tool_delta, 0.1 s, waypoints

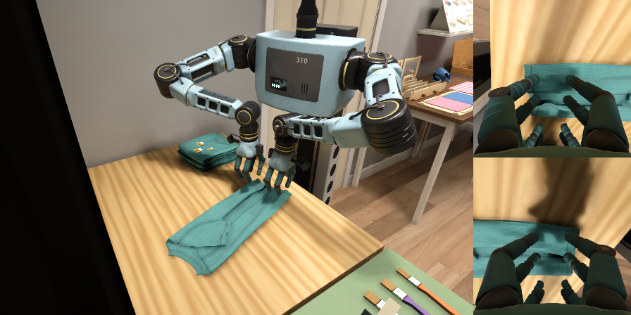R 47 582 901, 5 100 -3, 62 -1 79, 37, tips 18 -27 131, 19 27 131, -19 27 131, -19 -27 131. L 138 583 830, -5 100 4, -61 0 -79, 38, tips 19 27 131, 19 -27 131, -19 -27 131, -19 26 131. Base. Camera 651, 0 50 87, 100 0 0

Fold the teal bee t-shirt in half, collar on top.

R496512511500500501500t500499500i500500500m500500500r500500500 L505487510500500500499t500500500i500500500m500500500r500500500 B500500500
